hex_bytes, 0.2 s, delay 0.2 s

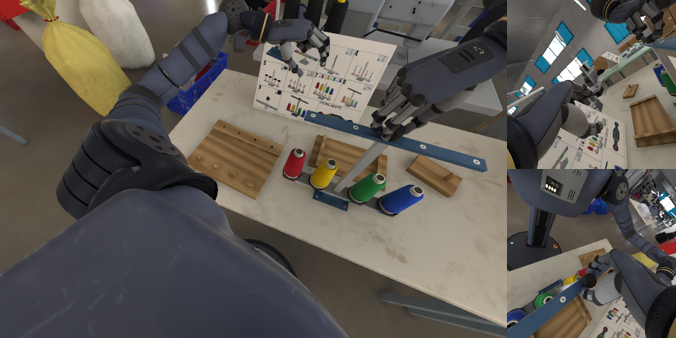R 257 248 225, 0 100 2, -99 1 -14, 29, tips 15 24 124, 24 67 126, 6 68 125, -10 40 66, -21 39 59. L 151 281 477, 60 79 -8, -78 61 13, 44, tips 15 -17 125, 24 -77 125, 6 -76 125, -10 -40 66, -22 -39 60. Base. Head 44 60. Camera 559, 0 87 50, 100 0 0

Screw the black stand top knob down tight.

8008008008048018D3E0B80680E7FD800800800800800800800800800800800800800800800800800800899800800800800800800800800800800800800800800800800800800800800
